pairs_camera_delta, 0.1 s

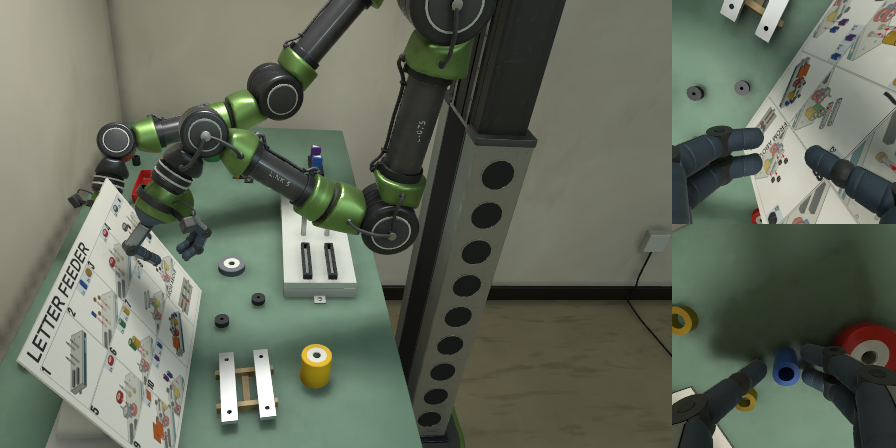R -471 61 1187, -8 83 56, 16 -54 83, 29, tips 0 -24 145, 12 23 147, -12 23 147. L -280 61 942, -9 83 56, -81 27 -53, 31, tips 0 25 129, 12 -24 131, -12 -24 131. Base. Camera 773, 9 -83 -55

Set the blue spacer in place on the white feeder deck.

R: position x=-1 y=+5 z=+3 rotation rx=-0.2 ry=-0.1 rz=+0.2 grip=-8 thumb thumb_x=+0 thumb_y=+4 thumb_z=+0 index index_x=+0 index_y=-6 index_z=+0 middle middle_x=+0 middle_y=-6 middle_z=+0 | L: position x=+0 y=+0 z=+0 thumb thumb_x=+0 thumb_y=+0 thumb_z=+0 index index_x=+0 index_y=+0 index_z=+0 middle middle_x=+0 middle_y=+0 middle_z=+0 | base forward=+0 left=+0 turn_left=+0.0
